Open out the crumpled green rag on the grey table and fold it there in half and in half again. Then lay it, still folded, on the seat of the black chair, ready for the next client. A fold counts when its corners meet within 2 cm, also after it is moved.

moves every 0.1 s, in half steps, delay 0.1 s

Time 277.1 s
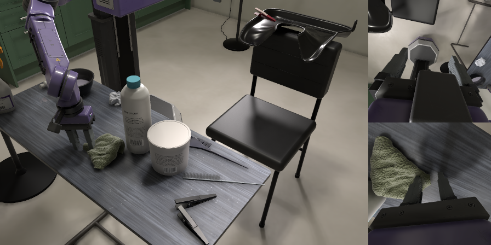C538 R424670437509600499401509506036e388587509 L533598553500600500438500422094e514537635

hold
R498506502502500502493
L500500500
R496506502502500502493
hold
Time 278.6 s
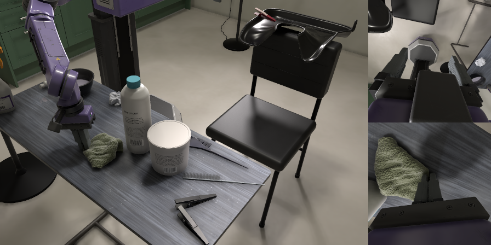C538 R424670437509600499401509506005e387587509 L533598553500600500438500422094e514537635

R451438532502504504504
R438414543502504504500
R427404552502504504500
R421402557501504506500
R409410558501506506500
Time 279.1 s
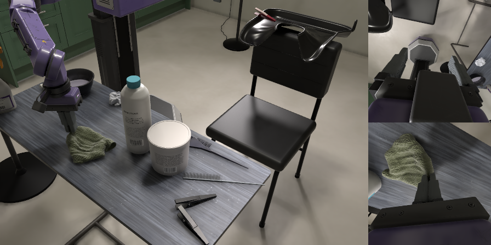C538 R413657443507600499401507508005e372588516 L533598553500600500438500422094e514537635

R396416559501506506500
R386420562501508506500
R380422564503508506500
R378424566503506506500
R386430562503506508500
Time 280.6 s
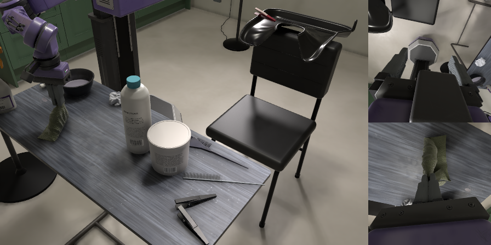C538 R406651460499600500401499514005e358603528 L533598553500600500438500422094e514537635

R569580490e531476467
R563576491
R553568493
R543558494
R526540496
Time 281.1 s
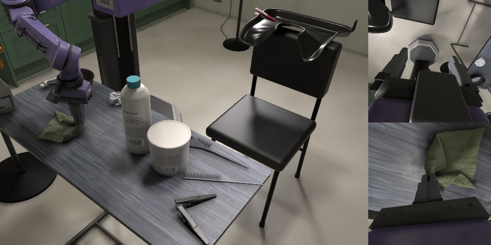C538 R417664458499600500401499514005e363598522 L533598553500600500438500422094e514537635

hold
hold
hold
hold
hold
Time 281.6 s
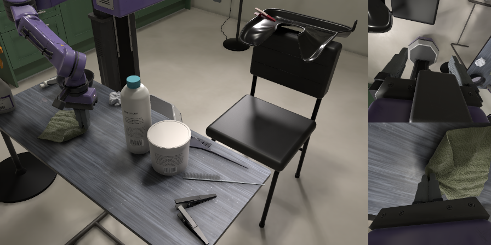C538 R419668458500600500401500514005e366595520 L533598553500600500438500422094e514537635

hold
R502478500500500500531
R500454498
R489424491
R471404483
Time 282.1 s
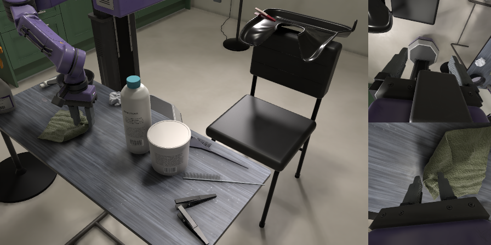C538 R419664458500600500401500514036e365595520 L533598553500600500438500422094e514537635

R452394474
R439396469
R440412471
R450432476
R467456485
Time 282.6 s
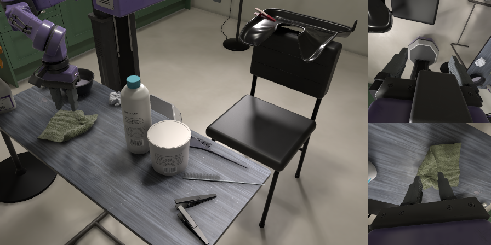C538 R410645453500600500401500514036e363597522 L533598553500600500438500422094e514537635

hold
hold
hold
hold
hold
R495516508500518500470
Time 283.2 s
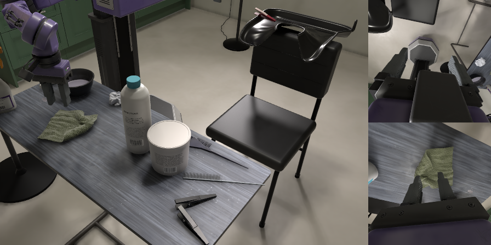C538 R407641451500600500401500514036e363596522 L533598553500600500438500422094e514537635

R491532515498534498500
R488548523498550496500
R485556529496560496500
R485562531496564496500
R483564531496566496500
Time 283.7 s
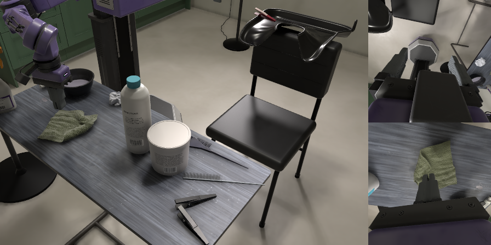C538 R405647454501600499407502535002e360602525 L533598553500600500438500422094e514537635

R486564527498562496500
R488562523498554496500
R492558517498536496500
R495554512500520498500
R497552508
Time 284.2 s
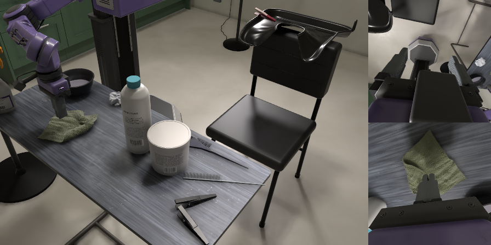C538 R403660459503600496427505568002e357612532 L533598553500600500438500422094e514537635

R498550504
R500548502
R500544500
R500532500
hold
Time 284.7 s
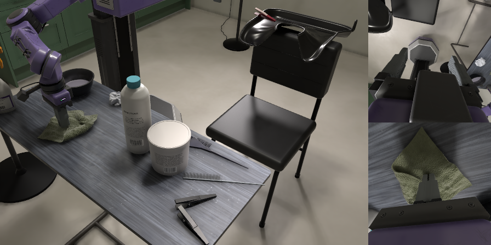C538 R402670460503600497430505571002e358616534 L533598553500600500438500422094e514537635

hold
hold
hold
R504510496500500500540
R511508493500500500540
R515508489500500500540
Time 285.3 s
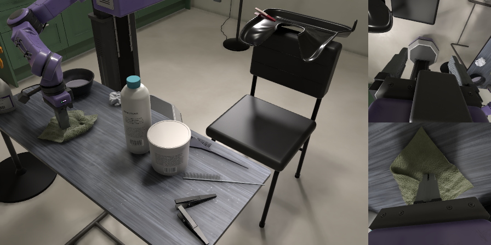C538 R402670460503600496430505571005e358617534 L533598553500600500438500422094e514537635

R515508487502500500540
R517508485500500500540
R517508485500500500521
R519506486
R519506486
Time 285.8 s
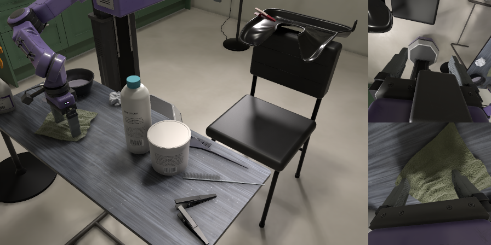C538 R406670457502600497430504571094e360615530 L533598553500600500438500422094e514537635

hold
hold
hold
hold
L500500498
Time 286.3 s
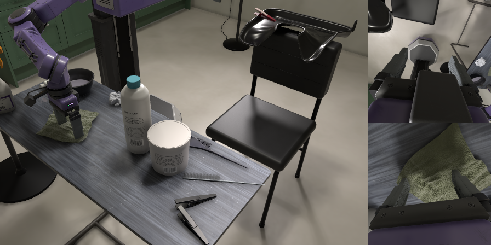C538 R408670456502600497430504571094e362614528 L533598553500600500438500422094e514537635

hold
R502502498
R500482498
R500458498
R492430501498492498500
R482410504500480500500
R463408509502462502500
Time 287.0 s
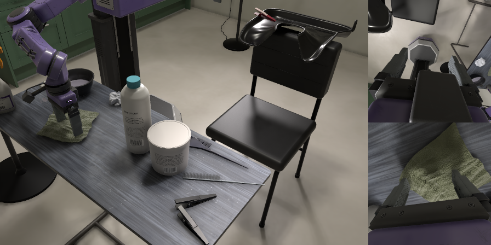C538 R408665455503600496429505570094e361612528 L533598553500600500438500422094e514537635

R449414512504446504500
R439420513504436504500
R436424515503430506500
R441430513503434506500
R449442512503444506500
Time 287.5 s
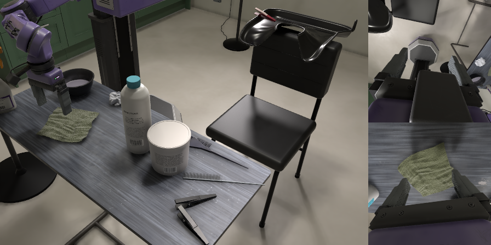C538 R399649457502600498410503543094e357606530 L533598553500600500438500422094e514537635

R465460509502462504500
R480478504502478502500
hold
hold
hold
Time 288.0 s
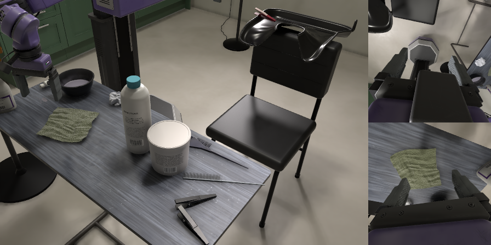C538 R392641459500600500402500518094e354603532 L533598553500600500438500422094e514537635

hold
R497518508500498498460
R492538517498496496460
R487566531499492492460
R485586539499490488474
R485592539499490486500
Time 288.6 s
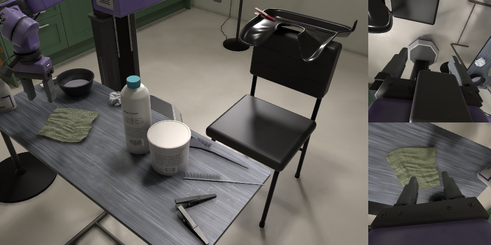C538 R391645461501600499401501516054e353606535 L533598553500600500438500422094e514537635

R487586533499490488500
R492574523
R495562516
R497554508
R500550504
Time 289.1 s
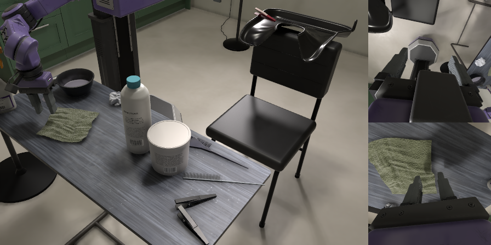C538 R388663467508600499401508510036e350616544 L533598553500600500438500422094e514537635

R500546502
R500542502
R500530502
hold
hold
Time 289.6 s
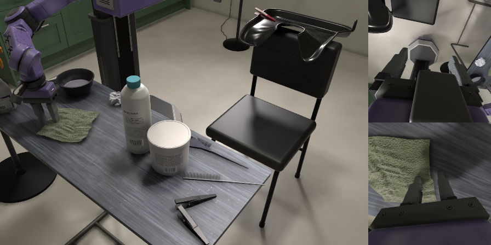C538 R388670467508600500401508510036e351619545 L533598553500600500438500422094e514537635

hold
hold
R500504500500500500493
hold
R500504500500500500493
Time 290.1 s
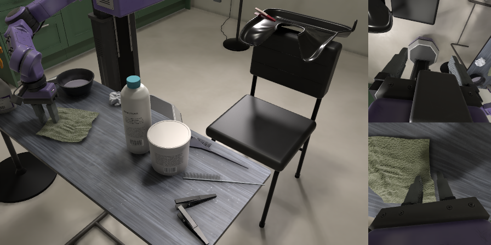C538 R388671467508600499401508510029e351619545 L533598553500600500438500422094e514537635

R500502500500500500493
R500502500500500500493
R500502500500500500493
hold
R498504500500500500494
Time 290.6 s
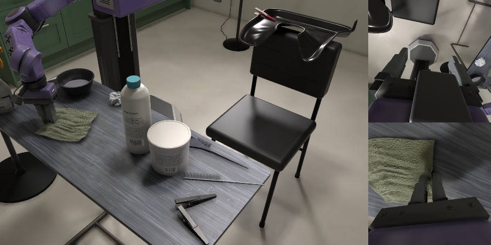C538 R388671467509600499401509510016e351619545 L533598553500600500438500422094e514537635

hold
R498504500502500500497
hold
R498504500502500500497
hold
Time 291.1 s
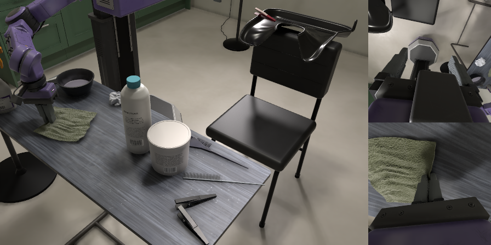C538 R388671467509600499401509510005e351619545 L533598553500600500438500422094e514537635

hold
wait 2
R506484499500500502504
R514464495
R529444490500500504500
R543434488500500504500
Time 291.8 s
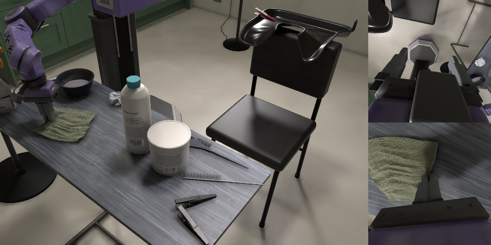C538 R389668467509600499401509510005e351618544 L533598553500600500438500422094e514537635

R560438483499500506500
R572450480501500506500
R580470477501500506500
R582488475501500506500
R576506477499500506500
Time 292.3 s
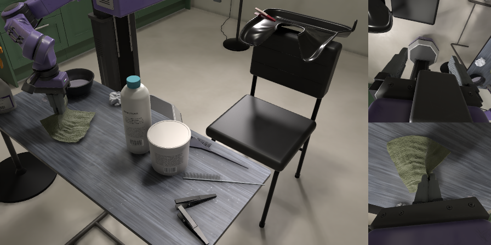C538 R402658463505600500401505510005e354612535 L533598553500600500438500422094e514537635

R564516481499500506500e536480457
R541516488
hold
hold
hold
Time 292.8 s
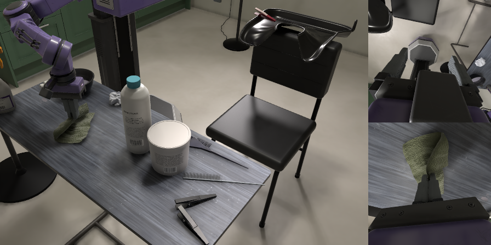C538 R412660460501600500401501510005e360607527 L533598553500600500438500422094e514537635

hold
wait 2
R510508495500492502500
R523516490500486502500
R529526487500484502500e521466472
R531530487500488502500e521456472
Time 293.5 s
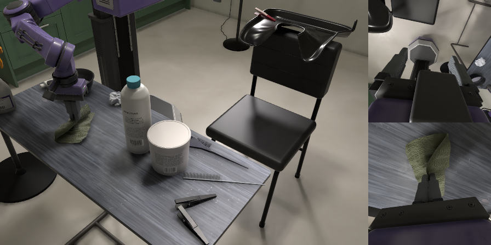C538 R414662459501600500400501506005e361606526 L533598553500600500438500422094e514537635

R529532490e520454474
R525528494e518456477
R516520495
hold
hold
